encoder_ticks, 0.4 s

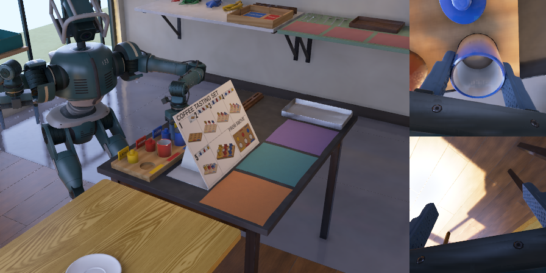R joints 131 88 -98 125 -68 116 -123, 284 -374 213, -1 -1 -100, 25 97 -1, 110. L joints 82 43 -78 97 85 -98 50, 480 204 64, -1 1 -100, 7 100 1, 57. Torso joints 241. Base. Camera 1982 -775 1007, -71 52 -47, 59 80 0
3543,3049,931,3472,1272,3371,647,110,2982,2541,1158,3157,3015,933,2611,57,241,0,0,2048

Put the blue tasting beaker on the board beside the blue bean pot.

3543,3049,931,3472,1272,3371,647,110,2974,2541,1155,3157,3008,941,2611,52,241,0,0,2048
